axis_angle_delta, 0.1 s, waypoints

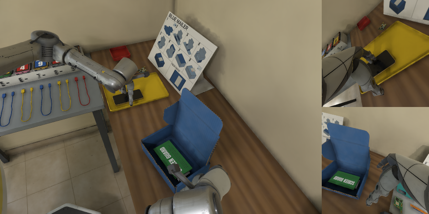R 602 -229 188, -1 42 -91, 100 0 -2, 74, tips 9 -10 133, 16 112 134, 7 47 80, -11 44 71. L 616 326 46, -6 -16 -99, -16 -97 17, 95, tips 10 3 133, 26 -110 135, 6 -107 135, -11 -43 71. Base. Camera 371 -407 795, 34 59 -74, 86 -50 -1

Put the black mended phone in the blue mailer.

right position: -0.1 -0.1 0.0; rotation: -0.78 -0.31 0.55 0.3; thumb: 0.0 0.0 0.0; index: 0.0 -0.1 0.0; middle: 0.0 0.0 0.0; ring: 0.0 0.0 -0.1
left position: 0.5 3.9 1.3; rotation: 0.99 -0.13 0.00 10.3; gripper: 9.2; thumb: 0.0 0.0 0.0; index: -0.1 0.5 0.1; middle: 0.0 0.2 0.0; ring: 0.0 0.0 0.0
base: 0.0 0.0 0.0
